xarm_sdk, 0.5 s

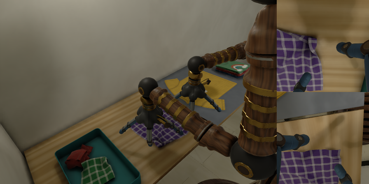R 414 -60 95, 0 0 -100, -60 80 -1, 84, tips 0 -52 179, 146 0 157, 0 52 179, -145 0 158. L 431 232 93, 0 0 -100, -71 70 0, 85, tips 0 52 179, 146 0 157, 0 -53 179, -146 0 157. Base. Camera -43 625 778, 67 -48 -57, -63 -78 -8
right.set_servo_cartesian([413.6, -60.0, 94.6, -179.7, 0.1, -143.4])
right.set_gripper_position(366)
right.move_thumb(0.0, -51.9, 179.0)
right.move_index(145.8, 0.0, 157.5)
right.move_middle(0.3, 52.0, 178.6)
right.move_ring(-145.1, 0.0, 158.5)
left.set_servo_cartesian([430.7, 231.7, 93.3, -180.0, 0.0, -134.5])
left.set_gripper_position(370)
left.move_thumb(0.0, 52.2, 179.1)
left.move_index(146.2, 0.0, 157.1)
left.move_middle(0.0, -52.5, 178.5)
left.move_ring(-145.9, 0.0, 157.4)
base.move(0.0, 0.0, 0.0)

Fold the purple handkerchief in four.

right.set_servo_cartesian([426.5, -72.8, 96.9, -180.0, 0.1, -107.9])
right.set_gripper_position(367)
right.move_thumb(0.0, -52.3, 178.9)
right.move_index(145.9, 0.0, 157.4)
right.move_middle(0.3, 51.8, 178.5)
right.move_ring(-145.8, 0.0, 157.7)
left.set_servo_cartesian([468.8, 245.8, 101.8, -179.7, -0.2, -106.0])
left.set_gripper_position(371)
left.move_thumb(0.0, 52.3, 178.7)
left.move_index(146.1, 0.0, 157.2)
left.move_middle(0.1, -53.4, 178.4)
left.move_ring(-146.0, 0.0, 157.3)
base.move(0.1, -0.2, 0.0)
